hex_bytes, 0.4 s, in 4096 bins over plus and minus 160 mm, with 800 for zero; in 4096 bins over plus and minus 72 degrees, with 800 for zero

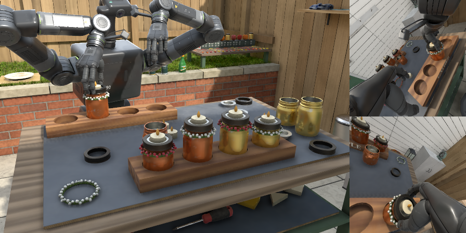R -273 280 1006, 1 100 -2, -18 -2 -98, 67, tips 14 5 124, 23 86 125, 6 87 125, -10 43 56, -22 42 51. L -79 211 1153, 0 100 -1, 9 1 100, 75, tips 15 -2 124, 24 -91 125, 6 -92 125, -10 -41 66, -21 -39 60. Base. Camera 1290, 0 36 93, 100 0 0

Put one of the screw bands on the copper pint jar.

7FA8098077F37F4CF67448008008008008008008008008008008008008008008007FB8077FF800800800398800800800800800800800800800800800800800800800800800800
